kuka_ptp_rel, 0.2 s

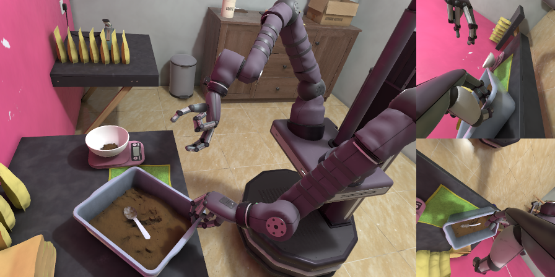R joints -7 29 29 106 -45 23 -112, 685 64 257, 90 26 -34, -43 47 -77, 82, tips 13 7 140, 21 103 140, 4 103 141, -9 30 61, -21 31 56. L joints 18 29 -6 118 -81 -43 -1, 660 268 81, 54 -13 -83, -44 80 -41, 0, tips 14 -33 139, 23 -49 140, 6 -47 140, -9 -37 58, -23 -35 52. Torso joints 286. Camera 824 692 735, -27 -74 -61, -96 25 13

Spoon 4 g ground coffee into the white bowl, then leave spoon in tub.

R: PTP_REL {A1 2.25, A2 -4.00, A3 0.54, A4 4.10, A5 1.68, A6 -1.01, A7 -0.55}
R: GRIP(81.7)
L: PTP_REL {A1 0.15, A2 0.63, A3 -0.10, A4 -1.31, A5 -0.86, A6 -0.11, A7 1.04}
